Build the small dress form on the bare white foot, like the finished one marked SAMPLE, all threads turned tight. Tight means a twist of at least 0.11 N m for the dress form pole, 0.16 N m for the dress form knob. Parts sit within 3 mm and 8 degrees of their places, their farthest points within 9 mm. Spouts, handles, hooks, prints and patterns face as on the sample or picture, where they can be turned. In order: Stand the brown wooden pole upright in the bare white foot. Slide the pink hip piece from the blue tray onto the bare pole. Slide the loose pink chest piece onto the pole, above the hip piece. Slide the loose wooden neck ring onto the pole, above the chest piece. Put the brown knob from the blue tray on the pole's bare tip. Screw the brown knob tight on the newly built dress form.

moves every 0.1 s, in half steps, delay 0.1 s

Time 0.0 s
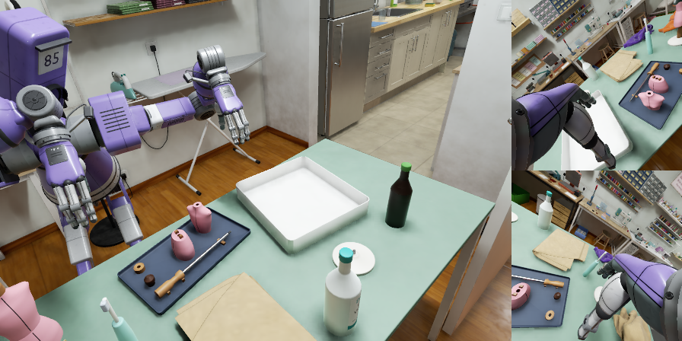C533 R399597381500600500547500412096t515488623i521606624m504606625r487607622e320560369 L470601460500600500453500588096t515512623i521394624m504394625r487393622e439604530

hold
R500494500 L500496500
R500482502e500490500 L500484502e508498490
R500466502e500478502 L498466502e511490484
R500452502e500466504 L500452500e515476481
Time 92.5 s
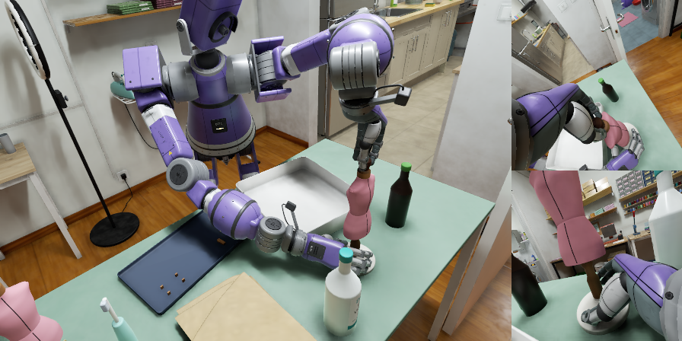C533 R548655388577553535553475419065t517507625i521587625m504587625r487588621e441617432 L548587386490598486441482421020t515472625i521437626m504438626r488439622e554538445

Rt482501498 Li500506498
Rr500499501 L502502498500510500500t500493498m500502499
Rt482501498 L502502498500526500500
Rt481501498 L502500496500554500500m500502499
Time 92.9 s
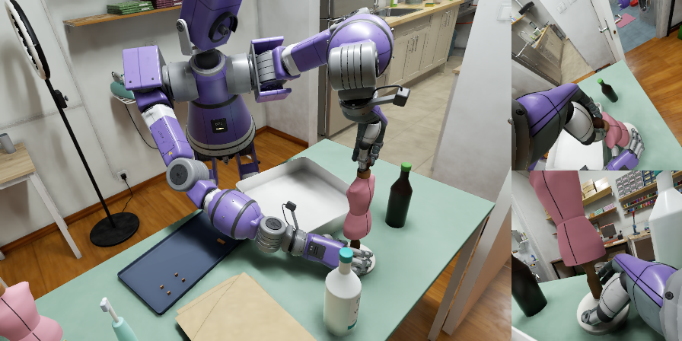C533 R548655388578553535553475419065t517507624i521587625m504587625r487588621e441617432 L548588386489598486438482424018t516471624i521438625m504437625r488444622e554538445

L502500496502582500500e523492527
L502500494500604500500t500493499i500506499
Rt480501497r500499500 L502500494500614500500e540496548
L502500494500616500500
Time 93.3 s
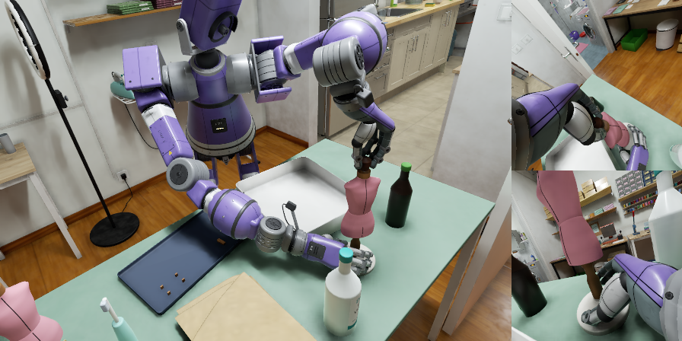C533 R548655388578553535553475419065t517507625i521587625m504587625r487588622e441617432 L548587386483598495405483472018t516471624i521438626m504437625r488444622e559537450

Rt480502497r500498500 L500502494502620500500
Rt479502497 L500502496502616502500
L498502496500618502500e550548548
L500502496500616500500
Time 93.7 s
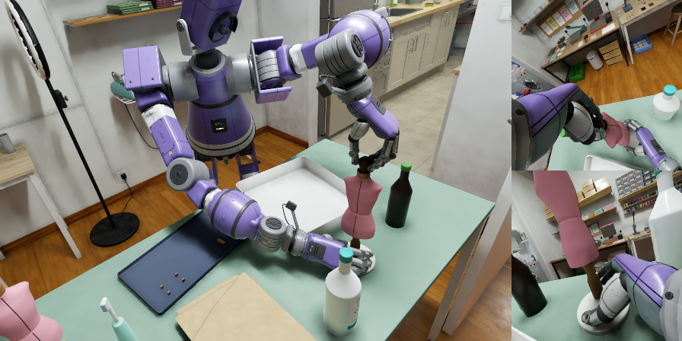C533 R548655388578553535553475419065t516507624i521587625m504587625r487588622e441617432 L548587386485598510416482552018t515471625i522439626m504437625r488444622e568540460

Rt479502498 L500502498500618500500
L498502498500618500500
L498502498500618502500
L500502498500618502500e510520510
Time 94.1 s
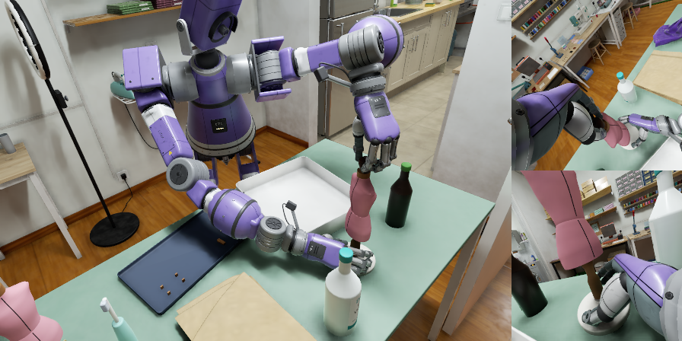C533 R548655388577553535553476419065t516507624i521587625m504587625r487587622e441617432 L547587386496598517472483594018t515471625i522439626m504437625r488444622e575549468

L500502500500620502500
L500502500500618500500
Rt480501497 L500502500500618500500
Rr501499499 L502502500500620500500e474500447
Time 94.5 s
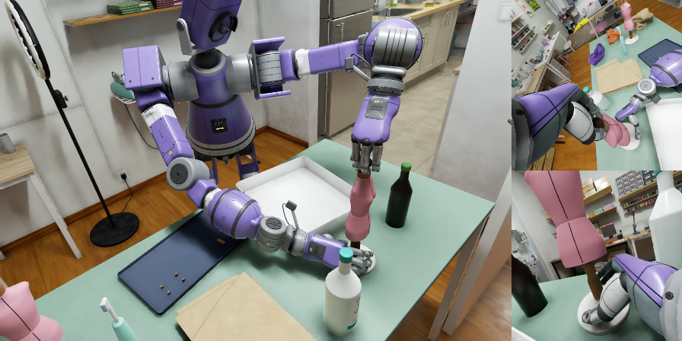C533 R548655388577553535553476419065t516507625i521587625m504587625r487587622e441617432 L547588387511598514560483578018t516471625i522439626m504437625r488444622e576552468

L502502502502618500500
L502502502502620500500e457490432
Rt480500497r500501500 L502502500502620500500
L504500500500620500500
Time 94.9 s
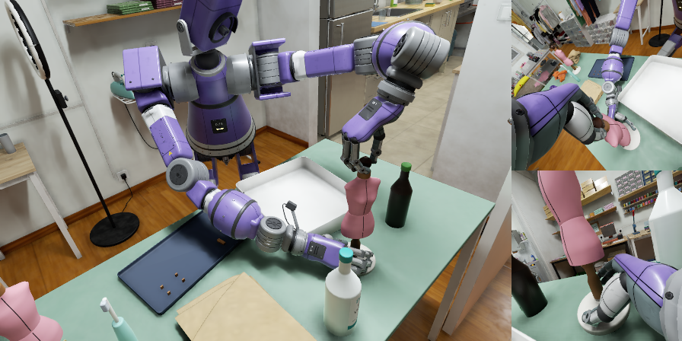C533 R548655388577553535553476419065t516507624i521587625m504587625r488586621e440618431 L548588387517599501598483507018t516471625i522439626m504437625r488444622e570553457

Rt481500497 L504502500502618498500e444494440
L502502500502614498500e444472450
L502502500502604498500e447446468
Rt481500498 L504500498502590498500e449438478
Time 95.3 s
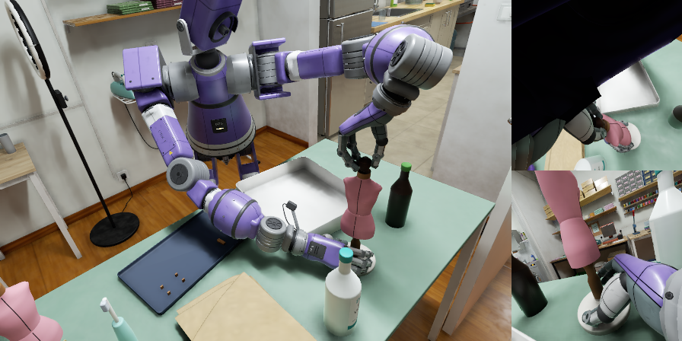C533 R549655388577553535553476419065t516507624i521587625m504587625r488587621e441617432 L548588387513598489578483440018t516471625i522439626m504437625r488444622e560550444

L504500498502572498500e460452486
L504500498502552498500t499495499i499504499m500501500e472468493
L502500498502528498500t500499500i500501500
Lt500501500i500499500m500499500r500499500
